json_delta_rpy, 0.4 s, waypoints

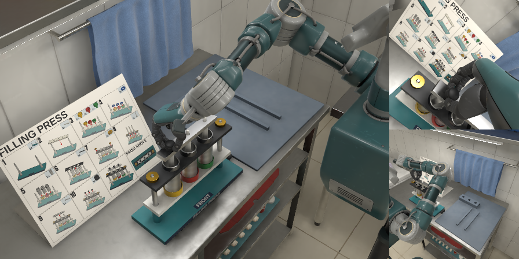R 435 260 260, 1 1 -100, 99 15 2, 15, tips 15 31 124, 23 60 124, 6 62 124, -10 43 56, -22 41 51. Base. Camera -121 808 1036, 48 -55 -68, -76 -65 -1

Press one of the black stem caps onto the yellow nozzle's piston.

{"arm": {"position": {"x": 0.1, "y": -0.2, "z": 1.2}, "rotation": {"roll": -0.5, "pitch": 0.4, "yaw": -0.1}, "grip": 0.19, "thumb": {"thumb_x": 0.0, "thumb_y": -1.6, "thumb_z": 0.2}, "index": {"index_x": 0.0, "index_y": 0.6, "index_z": 0.6}, "middle": {"middle_x": 0.0, "middle_y": 1.9, "middle_z": 0.4}, "ring": {"ring_x": -0.3, "ring_y": -0.6, "ring_z": 0.1}, "little": {"little_x": 0.7, "little_y": -0.9, "little_z": 0.8}}, "base": {"forward": -0.1, "left": -0.1, "turn_left": 0.0}}
